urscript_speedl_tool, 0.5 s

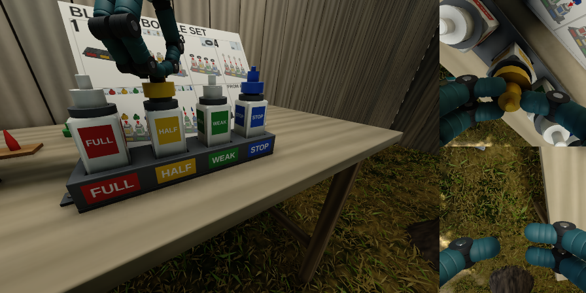R 260 -106 170, -1 100 1, -34 -1 94, 20, tips 0 -19 129, 12 18 131, -12 18 131. L -80 5 223, 0 100 -1, 25 1 97, 11, tips 0 14 128, 12 -14 130, -12 -14 130. Base. Head 0 25. Camera 148, 0 42 91, 100 0 0

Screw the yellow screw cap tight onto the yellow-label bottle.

speedl(in_tool([0.000, 0.000, 0.000, 0.00, 0.00, 0.00]), a=5) # right
rq_move(214) # right
set_thumb([0.000, 0.000, 0.000]) # right
set_index([0.000, 0.000, 0.000]) # right
set_middle([0.000, 0.000, 0.000]) # right
speedl(in_tool([-0.002, -0.002, 0.001, -0.01, 0.00, 2.14]), a=5) # left
rq_move(255) # left
set_thumb([0.000, 0.000, 0.000]) # left
set_index([0.000, 0.000, 0.000]) # left
set_middle([0.000, 0.000, 0.000]) # left
set_base([0.000, 0.000, 0.000])
set_head([0.00, 0.00])
